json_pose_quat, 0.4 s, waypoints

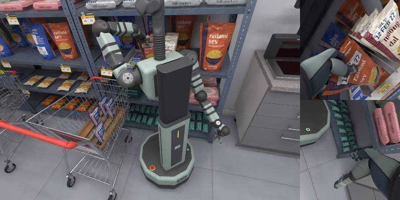R -214 -355 490, -19 -13 -97, 94 -30 -15, 81, tips 13 -10 103, 18 89 104, 3 90 105, -11 90 102. L 430 -101 1099, 19 -18 -97, -69 68 -26, 4, tips 13 -29 105, 17 -46 106, 3 -46 105, -10 -41 103. Base. Camera -704 392 1631, 69 -28 -67, -44 -89 -8
{"right": {"position": [-0.214, -0.355, 0.490], "rotation": [0.006, -0.798, -0.592, 0.115], "gripper": 0.081, "thumb": [0.013, -0.010, 0.103], "index": [0.018, 0.089, 0.104], "middle": [0.003, 0.090, 0.105], "ring": [-0.011, 0.090, 0.102]}, "left": {"position": [0.430, -0.101, 1.099], "rotation": [0.051, -0.381, 0.915, -0.120], "gripper": 0.004, "thumb": [0.013, -0.029, 0.105], "index": [0.017, -0.046, 0.106], "middle": [0.003, -0.046, 0.105], "ring": [-0.010, -0.041, 0.103]}, "base": [0.000, 0.000, 0.000]}

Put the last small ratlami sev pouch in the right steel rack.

{"right": {"position": [-0.214, -0.354, 0.490], "rotation": [0.005, -0.798, -0.592, 0.115]}, "left": {"position": [0.431, -0.095, 1.090], "rotation": [0.043, -0.316, 0.940, -0.122], "gripper": 0.000, "thumb": [0.013, -0.033, 0.104], "index": [0.018, -0.043, 0.104], "middle": [0.003, -0.047, 0.105], "ring": [-0.011, -0.041, 0.102]}, "base": [-0.001, 0.000, 0.000]}
